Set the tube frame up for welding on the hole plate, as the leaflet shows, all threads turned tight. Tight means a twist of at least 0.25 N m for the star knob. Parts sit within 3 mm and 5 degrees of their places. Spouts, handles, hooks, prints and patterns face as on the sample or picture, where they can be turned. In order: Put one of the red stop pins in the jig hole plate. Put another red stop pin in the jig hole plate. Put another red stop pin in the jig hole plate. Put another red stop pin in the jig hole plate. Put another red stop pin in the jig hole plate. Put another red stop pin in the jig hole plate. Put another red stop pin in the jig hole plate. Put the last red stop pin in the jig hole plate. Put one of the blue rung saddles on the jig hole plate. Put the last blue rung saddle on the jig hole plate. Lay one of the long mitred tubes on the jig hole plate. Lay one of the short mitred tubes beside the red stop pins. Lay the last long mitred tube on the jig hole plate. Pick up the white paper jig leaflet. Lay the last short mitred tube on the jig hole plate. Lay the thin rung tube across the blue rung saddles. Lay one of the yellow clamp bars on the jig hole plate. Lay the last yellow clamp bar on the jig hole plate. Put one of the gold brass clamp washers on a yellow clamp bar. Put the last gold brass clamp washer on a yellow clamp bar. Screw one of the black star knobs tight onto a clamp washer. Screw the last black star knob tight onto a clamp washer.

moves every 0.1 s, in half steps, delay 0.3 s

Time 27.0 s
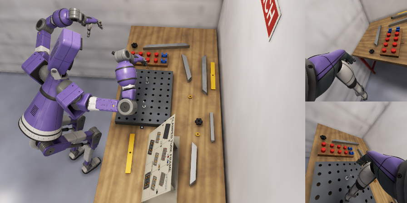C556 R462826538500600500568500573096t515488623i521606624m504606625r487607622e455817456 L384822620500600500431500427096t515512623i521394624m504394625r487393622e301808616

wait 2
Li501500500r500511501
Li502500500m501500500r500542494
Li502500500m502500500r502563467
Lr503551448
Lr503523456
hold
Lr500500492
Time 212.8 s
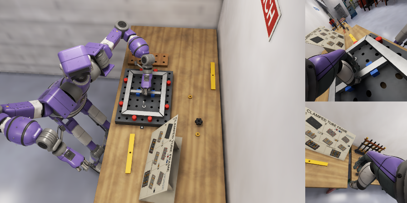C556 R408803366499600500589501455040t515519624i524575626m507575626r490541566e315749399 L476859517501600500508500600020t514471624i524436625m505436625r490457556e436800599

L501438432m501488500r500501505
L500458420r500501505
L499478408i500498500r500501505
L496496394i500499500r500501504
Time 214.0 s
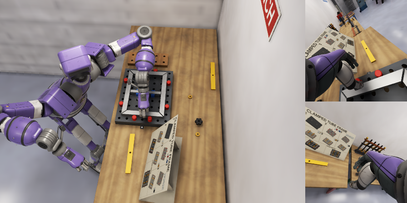C556 R408803366499600500589501454040t515519624i524575626m507575626r490541566e316749399 L472850464499600501476499597051t515486624i524421625m506420625r490460566e479786562

L478526413498434498500
L476526414498434498500e514536339
L474528416500434498500e498534338
L472530416500434498500e480530339
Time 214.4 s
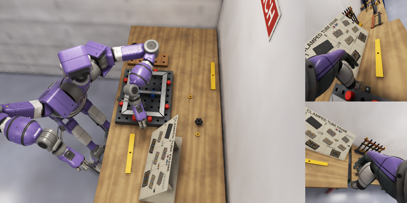C556 R408803366499600500589501454040t515519624i524575626m507575626r490541566e315749399 L468856446499600500435499576051t515486624i524421625m506420625r490460566e489793534

L468534420500436500500e463532350
L466536422500438498500e450540363
L467542426500442498500e441548380
L471544438498452498500e443554410
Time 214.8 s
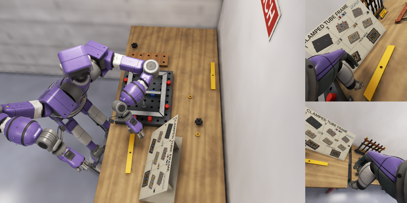C556 R408803366499600500589501454040t515519624i524575626m507575626r490541566e315749399 L461862429499600500408499539051t515486624i524421625m506420625r490460566e485799501

L476542452498462500500e448564440
L486536471500476500500e462558467
L493528484500488500500e475542486
L498514494e490522497
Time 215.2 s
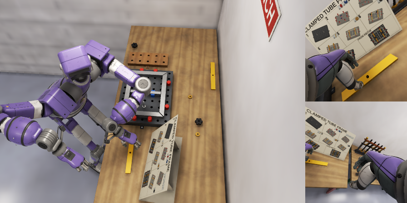C556 R408803366499600500589501455040t515519624i524575626m507575626r490541566e315749399 L456870418500600500400500510051t515486624i524421625m506420625r490460566e474810482

hold
hold
hold
L502508502t500497500i500502500m500502500
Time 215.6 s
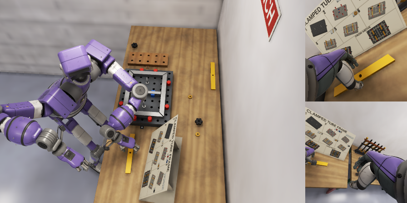C556 R408803366499600500589501455040t515519624i524575626m507575626r490541566e315749399 L455873416500600500400500504051t515486624i524421625m506420625r490460566e470816480

L502518502500500498500t500495500i500505500m500505500e494520506
L502526502t500495500e491536509
L500528500t500496500i500505500m500504500e489540511
L500524500t500496500i500505500m500504500e491534509
L500516500i500505500m500504500e492524507
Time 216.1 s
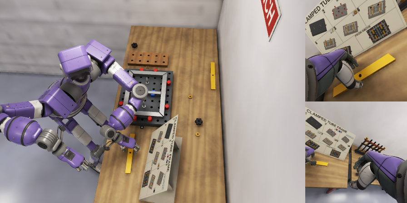C556 R408803366499600500589501454040t515519624i524575626m507575626r490541566e315749399 L456876416500600500400500504043t515482624i524424625m506424625r490460566e470820481

L500510502t500497500i500505500m500504500e496514504
Lt500497500i500505500m500504500
Lt500497500i500505500m500504500
Lt500496500i500505500m500504500
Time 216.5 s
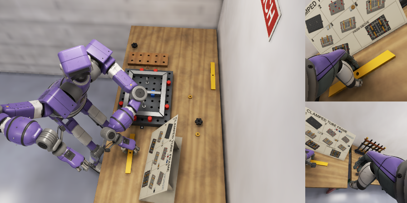C556 R408803366499600500589501455040t515519624i524575626m507575626r490541566e315749399 L456880416500600500400500504035t515479624i524430625m506428625r490460566e468825482

Lt500496500i500499500m500504500
Lt500501500i500499500m500504500
Lt500495499i499505499m500502499
L500498498t501485496i499510497m499506497r500500497
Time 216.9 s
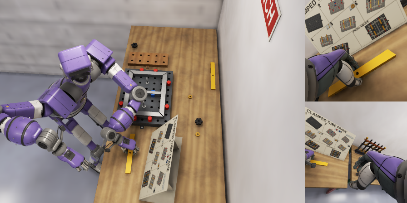C556 R408803366499600500589501455040t515519624i524575626m507575626r490541566e315749399 L456880416500600500400501504028t515476624i524433626m506433625r490460566e468825482

L498492498t502475492i498514496m499511495
L500484500t503474492i498514496m499512496r500500497
L502466506500504500500t503474492m500512496r500500497
L509452513500508500500i499514496r500500497e525466512
L518434527500516500500t502474491r500500497e540452529
L527426540500526500500r500500497e552448550
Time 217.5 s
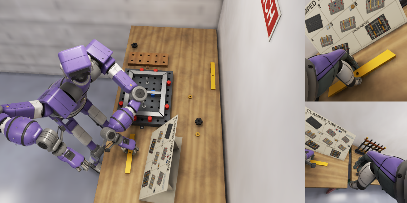C556 R408803365499600500589501455040t515519624i524575626m507575626r490541566e315749399 L456878416500600500400500505024t515474624i523434626m506434625r490460562e469824482

L534420558500536500500e562446578
L537420570500542500500r500499497
L538424575500546500500
L536432578500548500500
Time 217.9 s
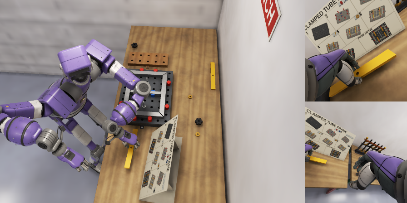C556 R408803365499600500589501455040t515519624i524575626m507575626r490541566e315749399 L461864424500600500403500523024t515474624i524435626m507434625r490459559e479814493

L532454582500550500500r500499499
L530472586502552500500
L531480598502558502500
L528484604500560502500
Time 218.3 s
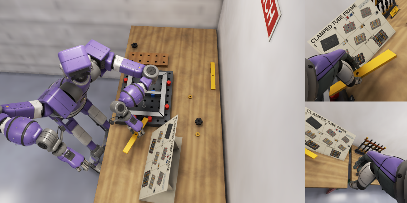C556 R408803366499600500589501455040t515519624i524575626m507575626r490541566e315749399 L467852438501600499413501550024t515474624i524435626m507434625r490459557e488805518

L522484605500560500500
L516486605500560500500
L512484607500562500500
L506488608500560502500
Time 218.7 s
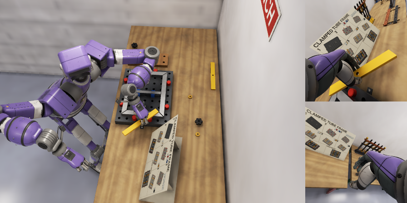C556 R408803366499600500589501455040t515519624i524575626m507575626r490541566e315749399 L473849458500600500440500580024t515474624i524435626m507434625r490458556e483801553

L503494602500558502500
L498504590500550500500
L497516574500542500500t504474491i497514495m499512494r500499500
L494524555500530502500
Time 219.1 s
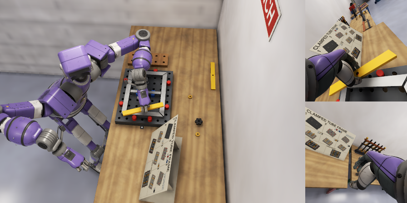C556 R408803366499600500589501455040t515519624i524575626m507575626r490541566e315749399 L475847482500600499484501599024t515474624i524435626m507434625r490458556e466796580

L496524532502518502500
L499520514
L500510502
L500502500
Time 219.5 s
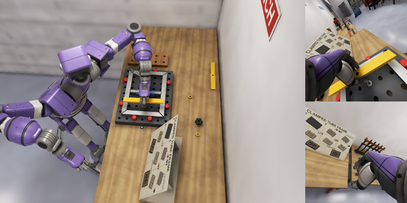C556 R408803366499600500589501455040t515519624i524575626m507575626r490541566e315749399 L474851494500600499506501600024t515474624i523435626m506435625r490457556e456795589

hold
hold
L498496500500502500500
L498498500500504500500
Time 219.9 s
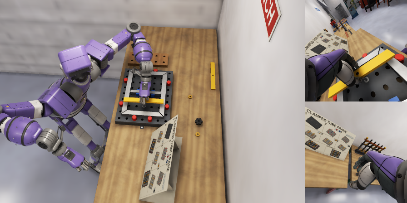C556 R408803366499600500589501455040t515519624i524575626m507575626r490541566e315749399 L474854494500600500507500600024t516474624i523435626m506435625r490457556e456795588

L498502500500504500500
L500506500
L500508500
L498508500
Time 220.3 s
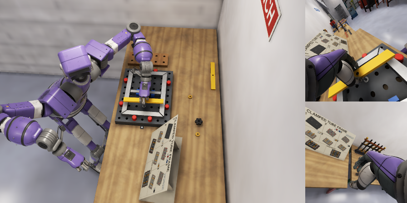C556 R408803366499600500589501455040t515519624i524575626m507575626r490541566e315749399 L474854495500600500509500600024t516474624i523435626m506435625r490457556e457795588

L498508500
L500508500t502474491m499511495
L500508500
L500508500
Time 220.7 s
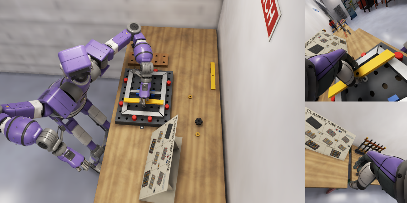C556 R408803366499600500589501455040t515519624i524575626m507575626r490541566e315749399 L474857495500600500509501600024t516474624i523435626m506435625r490457556e457796588

L498508500
L500508500
L500506500
L500506500
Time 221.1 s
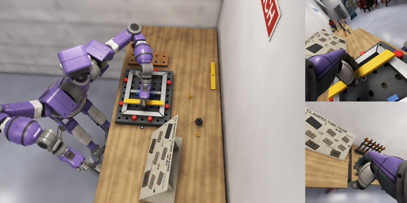C556 R408803366499600500589501455040t515519624i524575626m507575626r490541566e315749399 L474859495500600500510500600024t516474624i523435626m505435625r490457556e457796588

L500508500
L500508500t501474491
L498508500
L498504500
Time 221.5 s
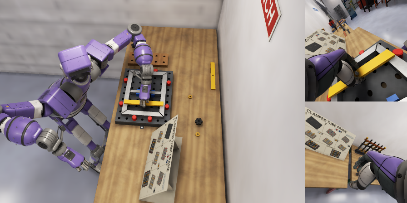C556 R408803366499600500589501455040t515519624i524575626m507575626r490541566e315749399 L474862495500600500509500600024t516474624i523435626m505435625r490457556e458797587

L498502500
hold
hold
L500504500t501487497i500507498m500506498
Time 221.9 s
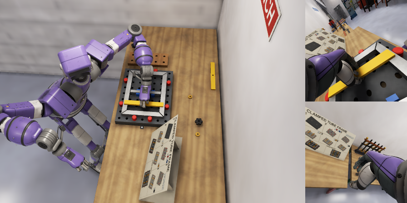C556 R408803366499600500589501455040t515519624i524575626m507575626r490541566e315749399 L474863495500600499509501600024t515474624i523435625m505435624r490457556e458797587

L500500500t501500500i500501500m500501500
L500494500t500501500i500499500m500499500
L502486500t500501500i499498500m500498500
L506472500t500501500i500498500m500498500
L514462499500496500500t500502500i500497500m500497500
L534464498500488500500t500507500i500492500m500493500r500502504
